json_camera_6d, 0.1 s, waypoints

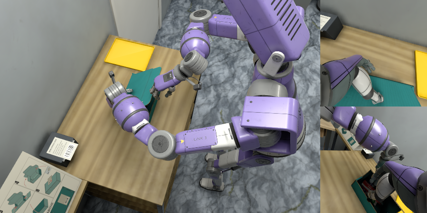R 9 -46 1071, -8 45 89, -98 10 -14, 22, tips 15 28 124, 24 65 125, 6 65 125, -10 40 66. L -172 -52 1205, 43 -17 88, 77 -44 -46, 74, tips 15 -2 124, 24 -91 125, 6 -91 125, -10 -40 66. Base. Camera 1994, -2 -47 -88
{"right": {"position": [0.009, -0.046, 1.071], "rotation": [0.154, 0.889, -0.431, -0.985, 0.102, -0.142], "gripper": 0.022, "thumb": [0.015, 0.028, 0.124], "index": [0.024, 0.065, 0.125], "middle": [0.006, 0.065, 0.125], "ring": [-0.010, 0.040, 0.066]}, "left": {"position": [-0.172, -0.052, 1.205], "rotation": [-0.470, -0.881, 0.062, 0.768, -0.443, -0.462], "gripper": 0.074, "thumb": [0.015, -0.002, 0.124], "index": [0.024, -0.091, 0.125], "middle": [0.006, -0.091, 0.125], "ring": [-0.010, -0.040, 0.066]}, "base": [0.000, 0.000, 0.000]}

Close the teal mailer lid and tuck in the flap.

{"right": {"position": [0.001, -0.044, 1.077], "rotation": [0.155, 0.884, -0.440, -0.985, 0.107, -0.134], "gripper": 0.011, "thumb": [0.015, 0.034, 0.124], "index": [0.024, 0.058, 0.125], "middle": [0.006, 0.058, 0.125], "ring": [-0.010, 0.040, 0.065]}, "left": {"position": [-0.173, -0.049, 1.206], "rotation": [-0.483, -0.873, 0.072, 0.761, -0.458, -0.459], "gripper": 0.074, "thumb": [0.015, -0.002, 0.124], "index": [0.024, -0.091, 0.125], "middle": [0.006, -0.091, 0.125], "ring": [-0.010, -0.041, 0.065]}, "base": [0.000, 0.000, 0.000]}
